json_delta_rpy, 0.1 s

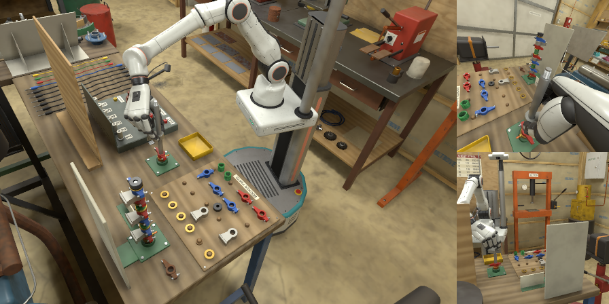R 635 185 165, -32 21 -92, 55 83 0, 14, tips 22 41 176, 22 91 178, 9 64 89, -15 61 79, -31 60 72. Base. Camera 755 1105 983, -30 -64 -71, -93 35 8

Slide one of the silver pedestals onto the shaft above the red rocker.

{"arm": {"position": {"x": 0.3, "y": -0.1, "z": -10.3}, "rotation": {"roll": 0.0, "pitch": -0.2, "yaw": 4.2}, "grip": 0.00}}
